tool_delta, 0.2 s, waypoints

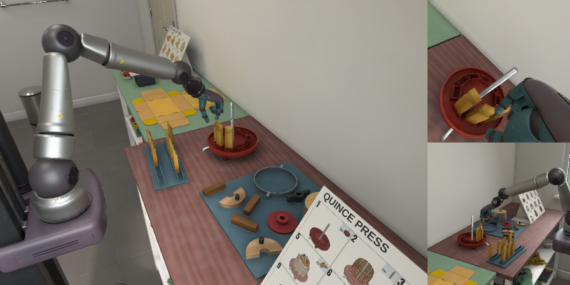R -34 552 1057, 2 100 -2, 85 -1 52, 13, tips 15 27 124, 15 67 126, 7 43 73, -10 40 66, -22 40 58. Base. Camera 736, -3 53 85, 100 5 0

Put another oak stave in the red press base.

R497440493505493511501t500499500i500500500m500500501r500500500l501500501 B500500500
